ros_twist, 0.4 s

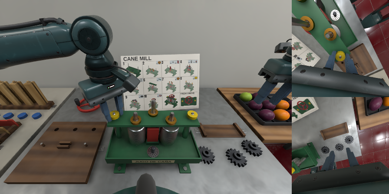R 388 -375 212, 0 0 -100, -7 -100 0, 37. L 352 95 187, -1 -1 -100, -67 75 0, 29. Base. Head 0 38. Camera 116 -1 434, 79 0 -61, 0 -100 0

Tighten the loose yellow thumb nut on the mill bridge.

right_twist: {linear: {x: 0.000, y: 0.000, z: 0.000}, angular: {x: 0.00, y: 0.00, z: 0.00}}
right_gripper: {position: 0.037}
left_twist: {linear: {x: -0.001, y: 0.001, z: 0.000}, angular: {x: -0.01, y: -0.01, z: -2.02}}
left_gripper: {position: 0.015}
cmd_vel: {linear: {x: 0.000, y: 0.000}, angular: {z: 0.000}}
head: {pan: 0.00, tilt: 0.00}
